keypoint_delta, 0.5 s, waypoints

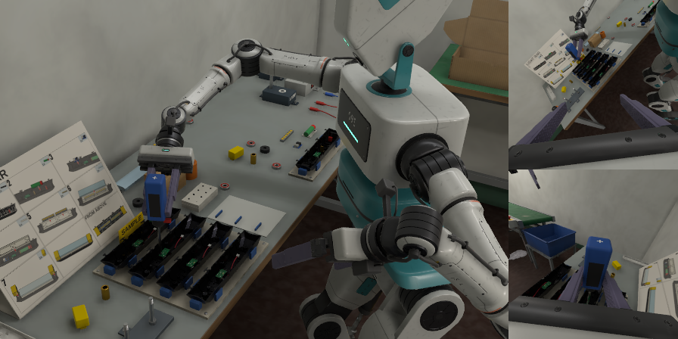R -205 848 1211, -7 44 -90, -100 1 8, 42. L 117 721 879, -53 67 53, 84 34 41, 128. Base. Camera 1009, 1 52 86, 100 -3 0

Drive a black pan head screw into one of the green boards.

R500504500490500501510500499 L499500500 B500500500
